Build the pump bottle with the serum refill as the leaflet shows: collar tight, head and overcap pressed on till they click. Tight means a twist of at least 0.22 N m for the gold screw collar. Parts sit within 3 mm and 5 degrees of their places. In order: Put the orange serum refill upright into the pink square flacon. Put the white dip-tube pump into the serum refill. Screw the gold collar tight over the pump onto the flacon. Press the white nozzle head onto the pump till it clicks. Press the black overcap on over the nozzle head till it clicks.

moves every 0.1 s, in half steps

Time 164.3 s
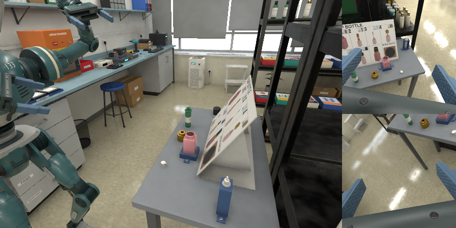C527 R407552380564548560550534420110e354573291 L437504440573536442434516426110e385529531

hold
B501501500
B505505500
B511510500
B517516500
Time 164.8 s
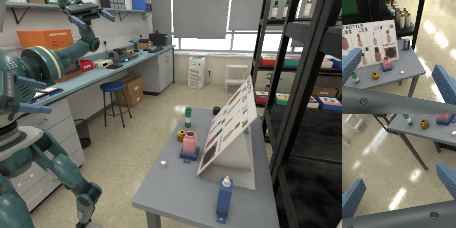C527 R409552381564548560550534420110e356573292 L440504441573536442434516426110e388529532

B522521500
B526525500
B530528500
B533531500
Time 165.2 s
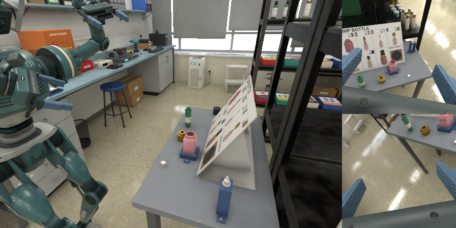C527 R423552386564548560550534420110e370573297 L453504446573536442434516426110e401529537

B536535500
B537536500
B539538500
B540538501
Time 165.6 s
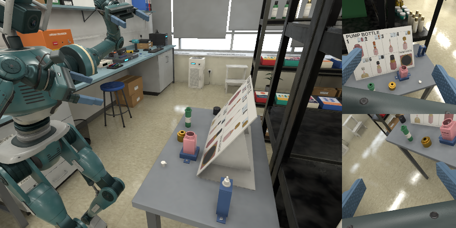C527 R443552394564548560550534420110e390573305 L474504454573536442434516426110e421529545

B540538501
B539537500
B538536500
B535534500
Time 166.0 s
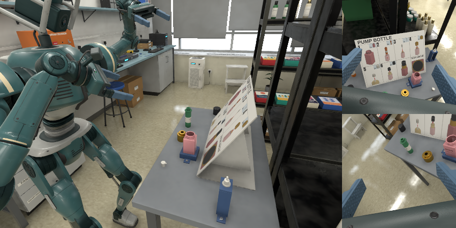C527 R464552402564548561550534420110e411573313 L495504462573536442434516426110e443529553

B532530500
B527526500
B524523500
B519518500
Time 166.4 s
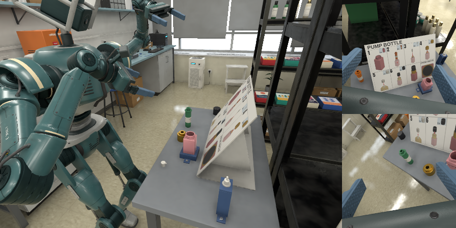C527 R480552408564548561550534420110e427573319 L511504468573536442434516426110e458529559

B514513500
B509508500
hold
hold
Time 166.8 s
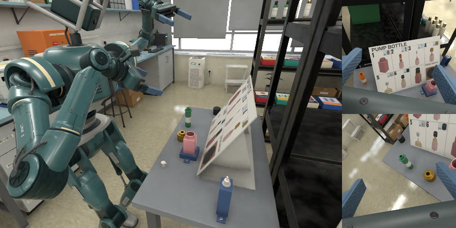C527 R486552410564548561550534420110e432573321 L516504470573536442434516426110e464529561

hold
hold
hold
hold
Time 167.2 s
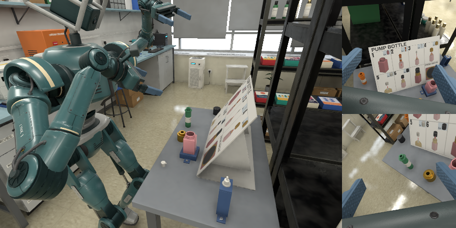C527 R485552410564548561550534420110e432573321 L516504470573536442434516426110e463529561

hold
R510508488498504502460 L508516506500500500460
R522516472494508506460 L518534512500500498460
R540528452492514512460 L530558522500500496460
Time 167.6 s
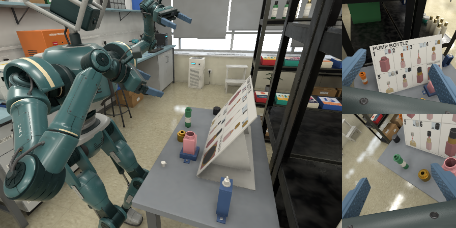C527 R488554406565551557546533418091e431573321 L518509472574535442435516426093e466534561

R552536436488520514460 L538574528502502494462
R558542428486522516464 L544584532e570668454
R560544422486524518500 L548590532502500496500e540662444
R562544420486524518500 L552590530
